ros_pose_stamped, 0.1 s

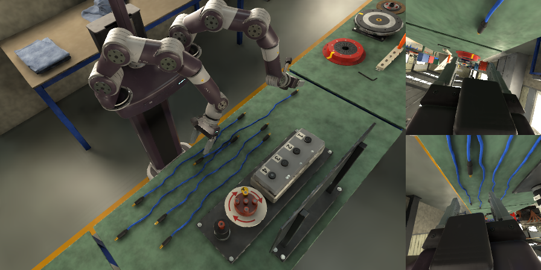R 350 -33 123, -1 -57 -82, 100 3 -4, 70. L 413 572 118, 3 81 -58, -100 -2 -9, 70. Base. Camera 875 -389 1066, -48 35 -81, 68 72 -9
right_pose: {position: {x: 0.3502, y: -0.0330, z: 0.1229}, orientation: {x: 0.660, y: 0.689, z: -0.220, w: 0.203}}
right_gripper: {position: 0.0700}
left_pose: {position: {x: 0.4133, y: 0.5722, z: 0.1178}, orientation: {x: -0.649, y: 0.609, z: 0.297, w: 0.345}}
left_gripper: {position: 0.0700}
base: {forward: 0.0000, left: 0.0000, turn_left: 0.000}

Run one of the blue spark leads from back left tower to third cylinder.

right_pose: {position: {x: 0.3501, y: -0.0339, z: 0.1038}, orientation: {x: 0.693, y: 0.643, z: -0.236, w: 0.222}}
left_pose: {position: {x: 0.4160, y: 0.5810, z: 0.0992}, orientation: {x: -0.603, y: 0.651, z: 0.306, w: 0.345}}
base: {forward: 0.0002, left: 0.0000, turn_left: 0.001}
